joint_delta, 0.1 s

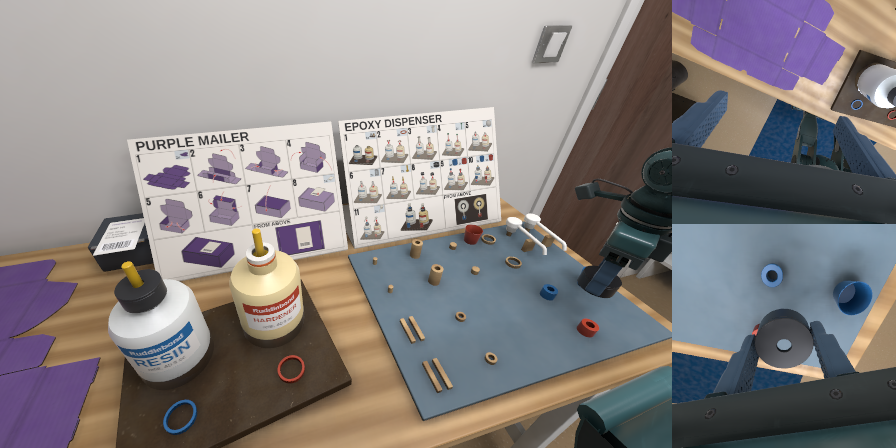R joints 118 102 -114 96 84 -93 -29, 312 -583 99, 1 -1 -100, 40 -92 1, 53. L joints -19 131 35 70 125 -111 15, 412 442 423, 0 0 -100, 16 -99 0, 110. Torso joints 345. Base. Head -19 36. Camera 112 -28 488, 76 -26 -59, -32 -95 0

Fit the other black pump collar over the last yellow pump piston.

R491473522573523477527494 E501500
